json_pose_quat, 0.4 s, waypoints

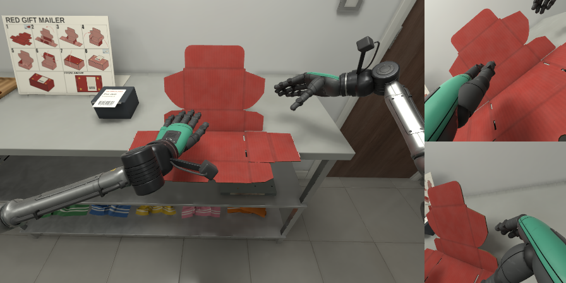R 639 -217 1018, -13 85 -51, 99 12 -5, 96, tips 15 -12 123, 22 104 125, 4 106 126, -13 106 121, -28 105 102. L 497 60 940, 41 -10 -91, -89 15 -42, 29, tips 55 -104 74, 27 -143 97, 4 -152 103, -18 -144 98, -40 -123 85. Base. Head 0 38. Camera 130 0 1323, 72 0 -69, 0 -100 0
{"right": {"position": [0.639, -0.217, 1.018], "rotation": [0.384, -0.587, -0.642, -0.310], "gripper": 0.096, "thumb": [0.015, -0.012, 0.123], "index": [0.022, 0.104, 0.125], "middle": [0.004, 0.106, 0.126], "ring": [-0.013, 0.106, 0.121], "little": [-0.028, 0.105, 0.102]}, "left": {"position": [0.497, 0.060, 0.940], "rotation": [0.128, -0.628, 0.747, -0.175], "gripper": 0.029, "thumb": [0.055, -0.104, 0.074], "index": [0.027, -0.143, 0.097], "middle": [0.004, -0.152, 0.103], "ring": [-0.018, -0.144, 0.098], "little": [-0.040, -0.123, 0.085]}, "base": [0.000, 0.000, 0.000], "head": [0.000, 0.665]}

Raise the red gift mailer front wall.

{"right": {"position": [0.638, -0.222, 1.017], "rotation": [0.380, -0.587, -0.647, -0.305], "index": [0.022, 0.106, 0.124], "ring": [-0.013, 0.106, 0.122], "little": [-0.028, 0.105, 0.103]}, "left": {"position": [0.486, 0.090, 0.969], "rotation": [0.148, -0.616, 0.745, -0.210], "gripper": 0.030, "index": [0.027, -0.144, 0.097], "middle": [0.004, -0.154, 0.101], "ring": [-0.018, -0.144, 0.099], "little": [-0.040, -0.123, 0.084]}}
